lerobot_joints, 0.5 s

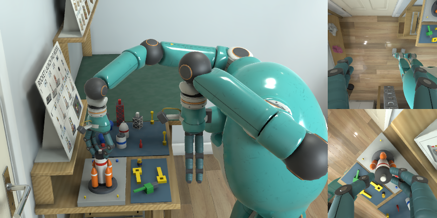R joints 112 27 -89 67 105 -81 99, 536 20 159, 0 0 -100, 78 -62 0, 32, tips 0 -25 145, 12 24 146, -12 24 147. L joints 129 117 -78 124 -56 113 -50, 259 391 369, 0 0 -100, 0 -100 0, 126, tips 0 75 145, 12 -74 147, -12 -74 147. Torso joints 462. Base. Camera 338 1277 941, -1 -90 -44, -100 1 0
{"right_j1.pos": 111.9, "right_j2.pos": 27.3, "right_j3.pos": -88.7, "right_j4.pos": 66.7, "right_j5.pos": 105.2, "right_j6.pos": -81.2, "right_j7.pos": 99.1, "right_grip.pos": 25, "right_thumb_x.pos": 0.0, "right_thumb_y.pos": -25.2, "right_thumb_z.pos": 145.0, "right_index_x.pos": 11.5, "right_index_y.pos": 23.5, "right_index_z.pos": 146.0, "right_middle_x.pos": -11.5, "right_middle_y.pos": 24.4, "right_middle_z.pos": 146.6, "left_j1.pos": 129.1, "left_j2.pos": 117.4, "left_j3.pos": -78.3, "left_j4.pos": 124.2, "left_j5.pos": -55.7, "left_j6.pos": 113.1, "left_j7.pos": -49.6, "left_grip.pos": 100, "left_thumb_x.pos": 0.0, "left_thumb_y.pos": 75.1, "left_thumb_z.pos": 145.4, "left_index_x.pos": 11.5, "left_index_y.pos": -74.0, "left_index_z.pos": 146.6, "left_middle_x.pos": -11.5, "left_middle_y.pos": -74.0, "left_middle_z.pos": 146.6, "t1.pos": 462.0, "forward.pos": 0.0, "left.pos": 0.0, "turn_left.pos": 0.0}

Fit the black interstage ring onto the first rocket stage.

{"right_j1.pos": 111.8, "right_j2.pos": 27.3, "right_j3.pos": -88.8, "right_j4.pos": 66.8, "right_j5.pos": 105.1, "right_j6.pos": -81.1, "right_j7.pos": 99.1, "right_grip.pos": 38, "right_thumb_x.pos": 0.0, "right_thumb_y.pos": -33.6, "right_thumb_z.pos": 145.1, "right_index_x.pos": 11.5, "right_index_y.pos": 31.8, "right_index_z.pos": 146.1, "right_middle_x.pos": -11.5, "right_middle_y.pos": 32.0, "right_middle_z.pos": 146.7, "left_j1.pos": 129.1, "left_j2.pos": 117.4, "left_j3.pos": -78.2, "left_j4.pos": 124.2, "left_j5.pos": -55.7, "left_j6.pos": 113.1, "left_j7.pos": -49.6, "left_grip.pos": 100, "left_thumb_x.pos": 0.0, "left_thumb_y.pos": 75.1, "left_thumb_z.pos": 145.4, "left_index_x.pos": 11.5, "left_index_y.pos": -74.0, "left_index_z.pos": 146.6, "left_middle_x.pos": -11.5, "left_middle_y.pos": -74.0, "left_middle_z.pos": 146.6, "t1.pos": 462.0, "forward.pos": 0.0, "left.pos": -0.1, "turn_left.pos": 0.0}
